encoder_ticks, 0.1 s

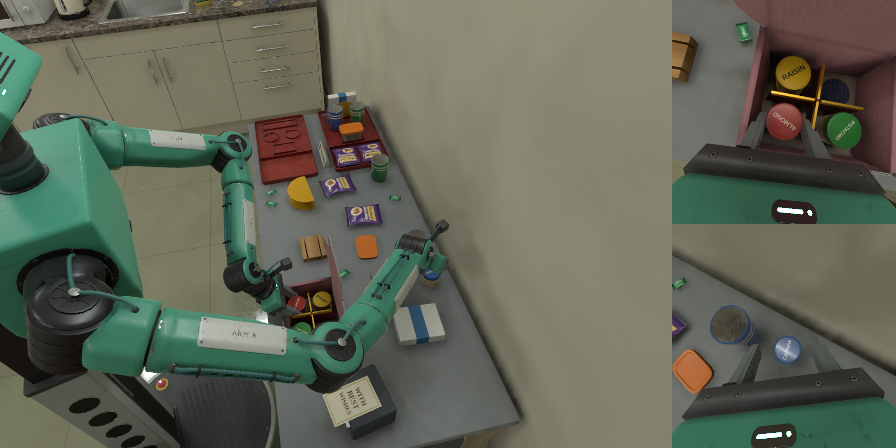R joints 63 24 -78 58 60 -41 -166, 830 -152 99, 55 25 -80, 42 -91 1, 70. L joints 63 9 -113 107 24 -80 -79, 435 -68 48, 50 -11 -86, -24 -97 -2, 51. Torso joints 761. Base. Camera 308 -707 1045, 27 63 -73, 90 -44 -5
2766,2316,1155,2710,2727,1580,161,70,2764,2155,768,3269,2318,1136,1146,51,761,0,0,2048

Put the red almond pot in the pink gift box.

2754,2308,1154,2691,2728,1596,151,66,2764,2156,768,3266,2323,1140,1143,47,760,0,0,2048
